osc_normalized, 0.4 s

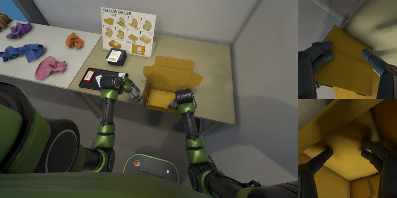R 530 -47 21, 6 24 -97, -91 41 4, 55, tips 0 -37 145, 12 36 147, -12 35 147. L 501 178 90, 9 -60 -80, 88 43 -22, 55, tips 0 37 146, 12 -36 147, -12 -35 147. Base. Camera 94 16 806, 47 11 -87, 24 -97 0

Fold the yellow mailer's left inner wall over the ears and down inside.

[0.000, 0.000, 0.000, 0.000, 0.000, 0.000, 0.10, 0.000, 0.007, 0.002, 0.000, -0.007, -0.005, 0.000, 0.000, 0.000, 0.074, -0.179, -0.025, -0.070, 0.373, -0.012, 0.11, 0.000, 0.000, 0.000, 0.000, 0.000, 0.000, 0.000, 0.000, 0.000, 0.000, 0.000, 0.000]
